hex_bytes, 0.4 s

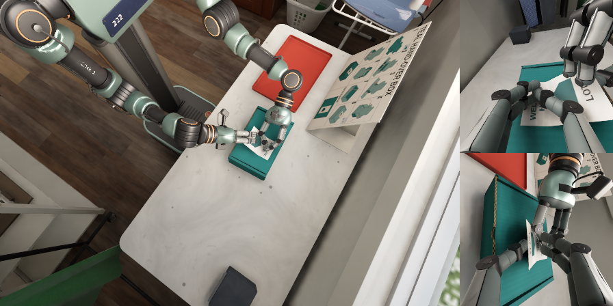R 43 720 264, 83 55 13, 55 -75 -37, 17, tips 0 -20 146, 12 14 147, -12 14 146. L 102 749 236, -33 48 -81, -85 22 47, 0, tips 0 3 144, 12 -2 146, -12 -2 145. Base. Camera 853, -4 96 28, 100 4 0

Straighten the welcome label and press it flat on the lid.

81A7D57D4800800800E0880080C7FA800800800800800800800800800800800800FFF800800800800800800800800800800800800
